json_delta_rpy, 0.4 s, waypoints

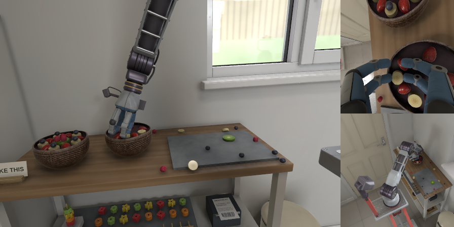R 681 -483 84, 36 19 -91, -7 -97 -23, 19, tips 18 -20 130, 18 15 129, -18 19 130, -18 -19 130. Camera 559 118 329, -8 -95 -29, -99 10 -5

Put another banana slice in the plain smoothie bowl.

{"arm": {"position": {"x": 0.1, "y": 0.1, "z": -0.5}, "grip": 0.26, "thumb": {"thumb_x": 0.0, "thumb_y": -4.5, "thumb_z": 1.1}, "index": {"index_x": 0.0, "index_y": 9.4, "index_z": 1.1}, "middle": {"middle_x": 0.0, "middle_y": 5.2, "middle_z": -0.1}, "ring": {"ring_x": 0.0, "ring_y": -5.5, "ring_z": -0.1}}}
